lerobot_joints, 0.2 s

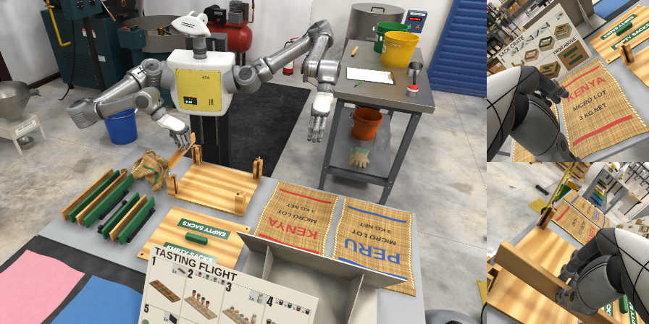R joints 67 47 -47 133 80 -69 18, 523 6 176, 0 8 -100, 21 97 8, 5, tips 17 39 134, 25 60 135, 6 60 135, -11 60 131. L joints 54 131 -51 125 117 -43 7, 481 526 273, 0 -1 -100, -99 16 0, 104, tips 9 10 133, 25 -112 135, 6 -113 135, -11 -113 131. Torso joints 617. Base. Camera 1584 356 918, -80 -7 -60, -11 99 2
{"right_j1.pos": 66.9, "right_j2.pos": 47.1, "right_j3.pos": -46.7, "right_j4.pos": 132.6, "right_j5.pos": 80.2, "right_j6.pos": -69.2, "right_j7.pos": 17.8, "right_grip.pos": 5, "right_thumb_x.pos": 16.7, "right_thumb_y.pos": 39.3, "right_thumb_z.pos": 134.1, "right_index_x.pos": 25.0, "right_index_y.pos": 60.3, "right_index_z.pos": 135.4, "right_middle_x.pos": 6.0, "right_middle_y.pos": 60.4, "right_middle_z.pos": 135.3, "right_ring_x.pos": -11.2, "right_ring_y.pos": 60.0, "right_ring_z.pos": 131.5, "left_j1.pos": 53.7, "left_j2.pos": 131.1, "left_j3.pos": -50.9, "left_j4.pos": 125.3, "left_j5.pos": 116.9, "left_j6.pos": -42.9, "left_j7.pos": 6.6, "left_grip.pos": 100, "left_thumb_x.pos": 8.8, "left_thumb_y.pos": 9.9, "left_thumb_z.pos": 133.1, "left_index_x.pos": 24.8, "left_index_y.pos": -112.3, "left_index_z.pos": 134.9, "left_middle_x.pos": 6.5, "left_middle_y.pos": -112.6, "left_middle_z.pos": 135.3, "left_ring_x.pos": -11.3, "left_ring_y.pos": -113.2, "left_ring_z.pos": 131.3, "t1.pos": 617.4, "forward.pos": 0.0, "left.pos": 0.0, "turn_left.pos": 0.0}

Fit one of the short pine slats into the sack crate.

{"right_j1.pos": 66.6, "right_j2.pos": 47.0, "right_j3.pos": -47.4, "right_j4.pos": 132.9, "right_j5.pos": 79.0, "right_j6.pos": -69.3, "right_j7.pos": 17.9, "right_grip.pos": 0, "right_thumb_x.pos": 15.7, "right_thumb_y.pos": 58.3, "right_thumb_z.pos": 127.1, "right_index_x.pos": 23.0, "right_index_y.pos": 49.2, "right_index_z.pos": 131.2, "right_middle_x.pos": 5.7, "right_middle_y.pos": 56.0, "right_middle_z.pos": 132.7, "right_ring_x.pos": -11.2, "right_ring_y.pos": 56.9, "right_ring_z.pos": 130.3, "left_j1.pos": 53.8, "left_j2.pos": 131.1, "left_j3.pos": -51.1, "left_j4.pos": 125.3, "left_j5.pos": 117.0, "left_j6.pos": -42.8, "left_j7.pos": 6.4, "left_grip.pos": 100, "left_thumb_x.pos": 8.8, "left_thumb_y.pos": 9.9, "left_thumb_z.pos": 133.1, "left_index_x.pos": 24.8, "left_index_y.pos": -112.3, "left_index_z.pos": 134.9, "left_middle_x.pos": 6.5, "left_middle_y.pos": -112.6, "left_middle_z.pos": 135.3, "left_ring_x.pos": -11.3, "left_ring_y.pos": -113.2, "left_ring_z.pos": 131.3, "t1.pos": 617.4, "forward.pos": 0.0, "left.pos": -0.1, "turn_left.pos": 0.0}
